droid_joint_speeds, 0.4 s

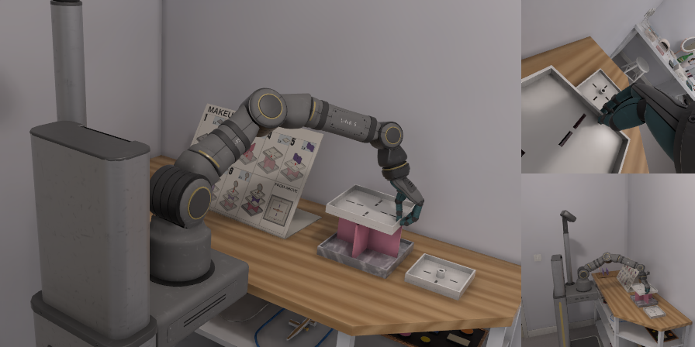R joints 2 55 -43 64 17 55 55, 556 -280 133, 5 22 -97, 6 -97 -22, 0, tips 12 34 104, 18 44 105, 4 45 105. Torso joints 567. Base. Camera -760 -715 736, 78 51 -36, 56 -82 6

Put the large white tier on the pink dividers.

[-0.10, -0.01, -0.07, 0.07, -0.05, -0.07, 0.08, 1.00, 0.000, 0.000, 0.000, 0.000, 0.000, 0.000, 0.000, 0.000, 0.000, 0.000, 0.000, 0.000, 0.000]
